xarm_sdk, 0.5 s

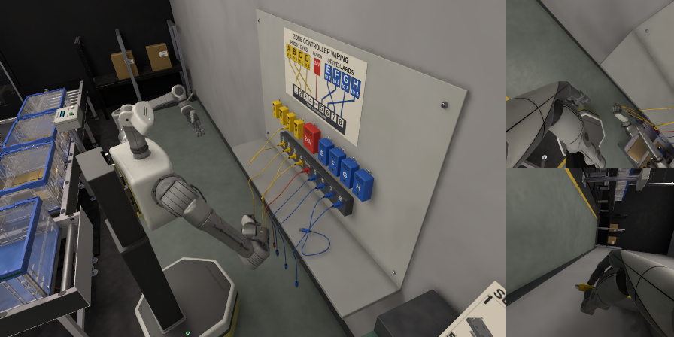R 523 -3 503, 81 17 -56, -18 98 4, 0, tips 18 40 121, 20 63 123, 7 48 68, -11 45 61. L 463 408 990, -24 -89 -38, -37 -28 89, 104, tips 9 10 133, 25 -112 135, 6 -113 135, -11 -113 131. Base. Camera -128 -1095 1856, 42 68 -60, 81 -58 -10
right.set_servo_cartesian([523.2, -3.2, 503.2, 176.4, 55.9, -172.5])
right.set_gripper_position(0)
right.move_thumb(18.1, 40.3, 121.2)
right.move_index(19.6, 62.8, 123.1)
right.move_middle(6.6, 47.8, 68.1)
right.move_ring(-10.7, 45.4, 60.8)
left.set_servo_cartesian([463.0, 407.9, 990.2, 113.2, -15.5, -21.3])
left.set_gripper_position(850)
left.move_thumb(8.8, 10.0, 133.1)
left.move_index(24.9, -112.4, 134.9)
left.move_middle(6.5, -112.6, 135.3)
left.move_ring(-11.4, -113.2, 131.3)
base.move(0.0, 0.0, 0.0)

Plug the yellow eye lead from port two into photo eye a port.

right.set_servo_cartesian([465.1, 17.8, 598.8, 193.4, 56.8, -150.3])
right.set_gripper_position(2)
right.move_thumb(19.7, 60.9, 112.6)
right.move_index(23.1, 41.9, 110.6)
right.move_middle(6.6, 48.1, 67.3)
right.move_ring(-10.7, 47.2, 60.0)
left.set_servo_cartesian([462.8, 407.9, 990.2, 113.2, -15.5, -21.3])
left.move_index(24.9, -112.5, 134.8)
